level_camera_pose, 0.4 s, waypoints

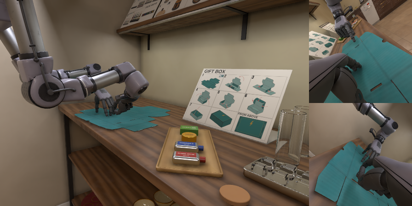R -145 228 879, -3 97 26, -60 -22 77, 0, tips 33 78 94, 26 110 121, 5 40 64, -11 37 59, -27 36 55. L -289 250 1074, 4 100 2, -73 1 68, 96, tips 16 12 123, 26 -104 125, 5 -107 126, -16 -106 122, -40 -102 103. Base. Camera 266, 0 18 98, 100 -1 0
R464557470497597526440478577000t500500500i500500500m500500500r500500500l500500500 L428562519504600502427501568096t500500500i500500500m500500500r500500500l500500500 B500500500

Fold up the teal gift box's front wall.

R448556454488597521448476582000t500501500i500500499 L424568517495600505428493569087t499500500i500499500m500525503
